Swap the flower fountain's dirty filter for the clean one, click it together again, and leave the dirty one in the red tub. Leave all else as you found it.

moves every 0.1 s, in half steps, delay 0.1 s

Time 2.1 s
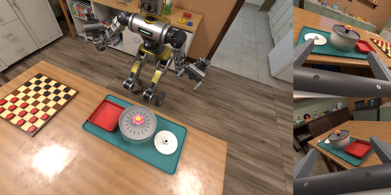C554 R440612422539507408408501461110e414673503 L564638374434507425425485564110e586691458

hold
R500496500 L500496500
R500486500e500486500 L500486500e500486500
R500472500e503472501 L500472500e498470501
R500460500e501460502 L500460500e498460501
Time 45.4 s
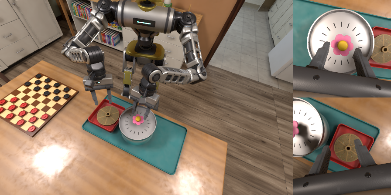C554 R460633332508593464402501479050e411616398 L502637322484593468411500545050e570615369

L565468540502492498500e570468505
L574480545504490498500e583462513
L576486547504490498500e583464521
L572490545504492498500e575468525
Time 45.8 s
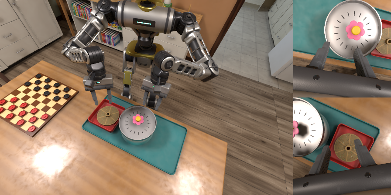C554 R460633332508593464402501479050e411616398 L515630330486594468408500540050e584608371

L553494534504494500500e557472522
L535496521504496500500e539482517
L516498511
hold
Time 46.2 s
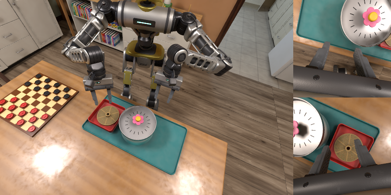C554 R460633332508593464402501479050e411616398 L527628338488594469406500535050e598603375

L500500500
hold
hold
hold
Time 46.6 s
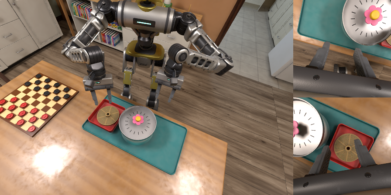C554 R460633332508593464402501479050e411616398 L528628338489595470406500535050e598602376

hold
hold
hold
hold
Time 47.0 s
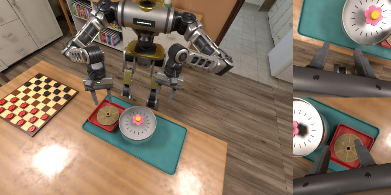C554 R460633332508593464402501479050e411616398 L528628338489595470406500535050e598602376

done
